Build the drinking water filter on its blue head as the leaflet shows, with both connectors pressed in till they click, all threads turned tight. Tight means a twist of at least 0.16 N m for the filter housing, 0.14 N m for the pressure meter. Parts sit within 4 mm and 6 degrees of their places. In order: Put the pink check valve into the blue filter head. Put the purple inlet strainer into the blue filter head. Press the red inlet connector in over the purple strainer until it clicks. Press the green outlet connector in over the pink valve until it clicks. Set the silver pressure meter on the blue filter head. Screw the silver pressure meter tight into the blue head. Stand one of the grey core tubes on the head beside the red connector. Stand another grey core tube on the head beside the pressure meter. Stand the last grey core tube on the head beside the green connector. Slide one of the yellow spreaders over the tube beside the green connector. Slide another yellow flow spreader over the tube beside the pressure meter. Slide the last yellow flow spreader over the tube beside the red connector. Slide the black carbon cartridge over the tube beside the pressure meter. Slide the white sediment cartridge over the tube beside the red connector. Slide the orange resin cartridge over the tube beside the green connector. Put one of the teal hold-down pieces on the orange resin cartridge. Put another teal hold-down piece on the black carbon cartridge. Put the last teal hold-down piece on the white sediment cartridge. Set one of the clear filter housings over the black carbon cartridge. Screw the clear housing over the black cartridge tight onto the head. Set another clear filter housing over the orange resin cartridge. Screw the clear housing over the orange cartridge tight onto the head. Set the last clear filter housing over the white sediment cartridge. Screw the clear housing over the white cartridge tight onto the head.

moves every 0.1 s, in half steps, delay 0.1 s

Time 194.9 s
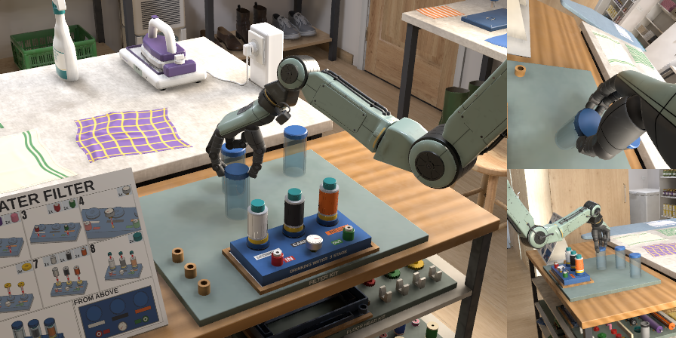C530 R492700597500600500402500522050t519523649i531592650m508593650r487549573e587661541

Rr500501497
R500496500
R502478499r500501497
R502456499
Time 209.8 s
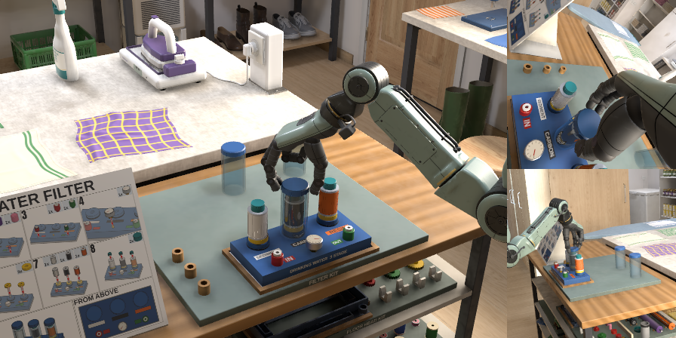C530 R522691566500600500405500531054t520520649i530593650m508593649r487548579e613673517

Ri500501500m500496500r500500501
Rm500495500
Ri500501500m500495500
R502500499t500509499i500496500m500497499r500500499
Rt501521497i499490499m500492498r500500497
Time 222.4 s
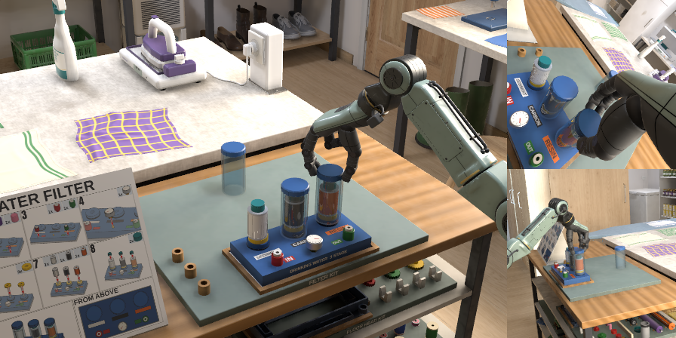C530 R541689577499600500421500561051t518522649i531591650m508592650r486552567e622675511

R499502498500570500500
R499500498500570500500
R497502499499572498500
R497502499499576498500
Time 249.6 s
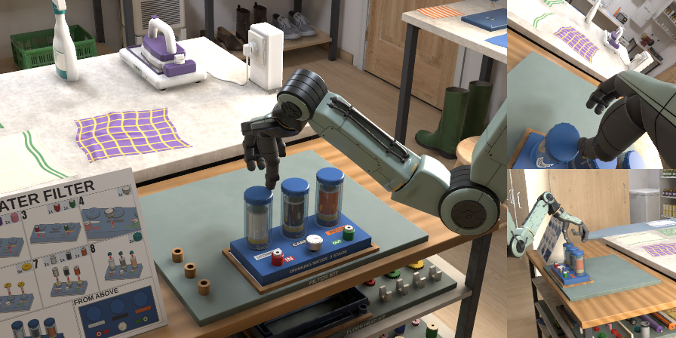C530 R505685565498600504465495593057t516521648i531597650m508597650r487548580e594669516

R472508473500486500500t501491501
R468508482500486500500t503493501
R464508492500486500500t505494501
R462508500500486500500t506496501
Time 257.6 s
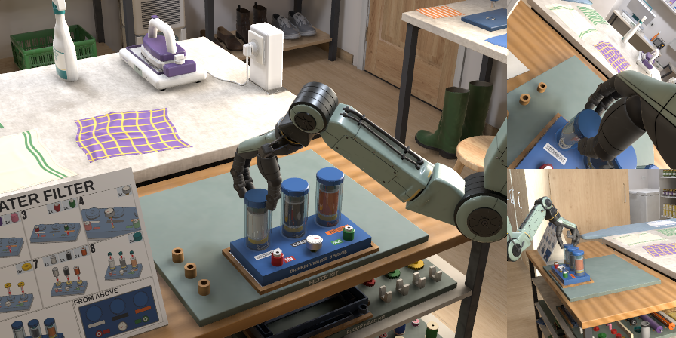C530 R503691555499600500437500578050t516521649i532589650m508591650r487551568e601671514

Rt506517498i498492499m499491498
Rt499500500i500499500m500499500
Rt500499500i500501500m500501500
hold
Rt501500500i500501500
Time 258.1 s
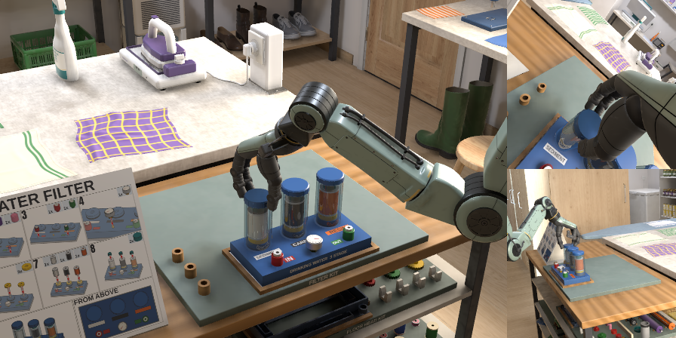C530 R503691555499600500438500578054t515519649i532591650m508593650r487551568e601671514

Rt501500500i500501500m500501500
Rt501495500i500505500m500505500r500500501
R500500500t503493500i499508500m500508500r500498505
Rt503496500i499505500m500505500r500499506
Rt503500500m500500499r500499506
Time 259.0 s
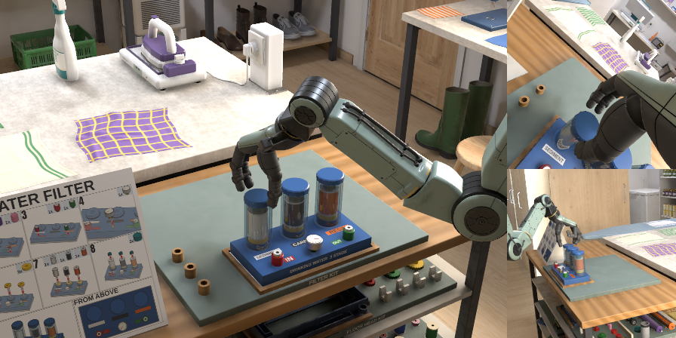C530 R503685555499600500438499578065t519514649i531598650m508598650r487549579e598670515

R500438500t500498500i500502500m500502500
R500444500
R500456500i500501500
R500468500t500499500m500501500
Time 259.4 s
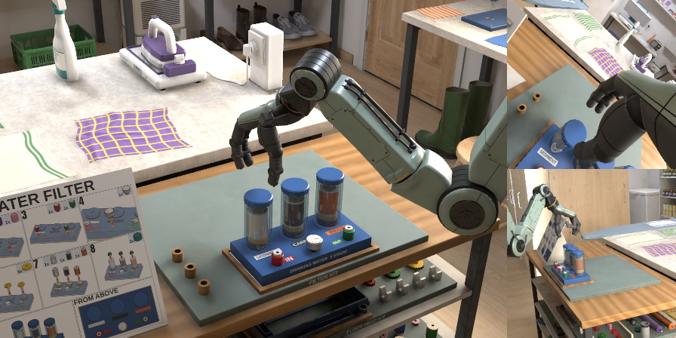C530 R503673555499600500438499578069t519512649i531600650m508600650r487548579e592668516

R500480500
hold
hold
hold
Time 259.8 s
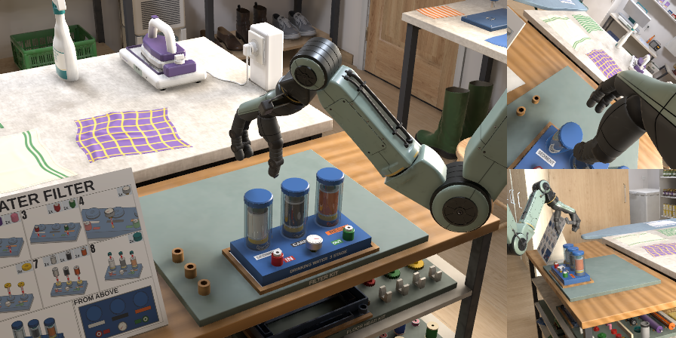C530 R503671555499600500438500578070t519512649i531600650m508601650r487548579e590668517

hold
hold
hold
hold
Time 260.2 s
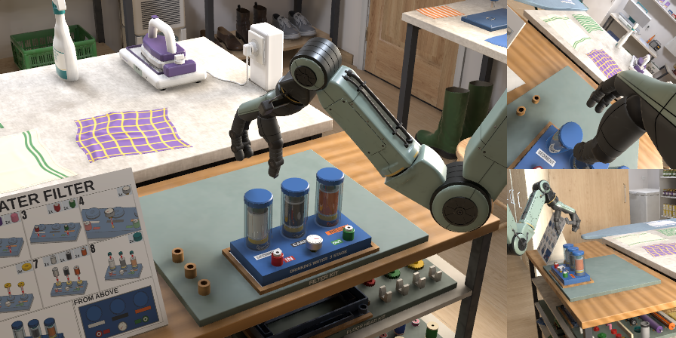C530 R503671555499600500438500578070t519512649i531600650m508601650r487548579e590668517

hold
hold
hold
hold
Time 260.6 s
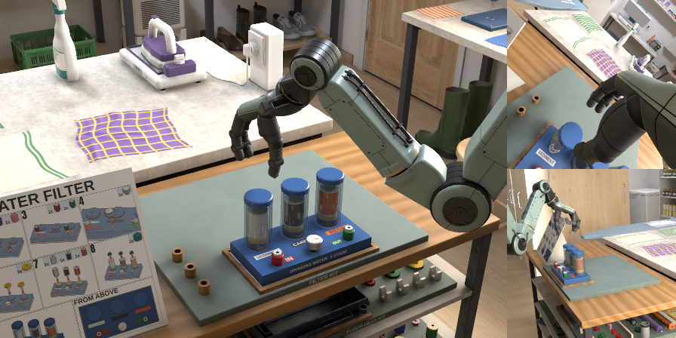C530 R503671555499600500438500578070t519512649i531600650m508601650r487548579e590668517

done
